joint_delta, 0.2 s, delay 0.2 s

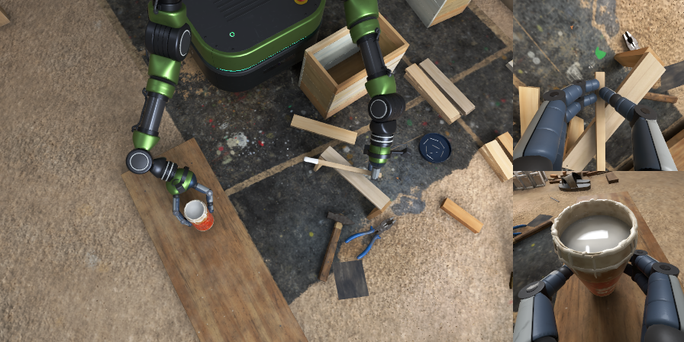R joints 50 19 52 68 -84 2, 582 -519 158, 87 -4 -50, -5 -100 0, 56, tips 0 -36 144, 12 36 147, -12 38 146. L joints -16 41 33 31 -28 126, 755 10 162, 25 2 -97, 69 -71 16, 0, tips 0 10 143, 12 -7 145, -12 -9 145. Torso joints 16. Camera 847 -480 1233, -26 16 -95, 53 85 0

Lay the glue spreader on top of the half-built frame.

R500499504500499502485t500534488i500470491m500470493 L482464566393508548499t500492497i500505498m500506498
